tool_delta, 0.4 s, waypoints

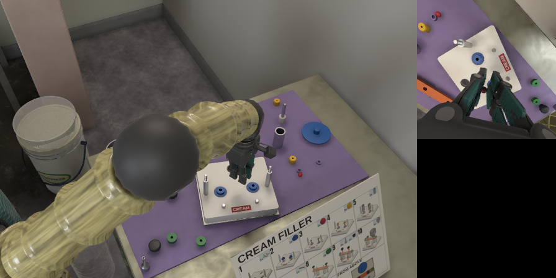R 90 998 702, 1 100 1, -59 1 -81, 12. Base. Camera 1132, 0 77 64, 100 0 0

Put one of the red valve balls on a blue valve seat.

R478534550499500500498 B500500500
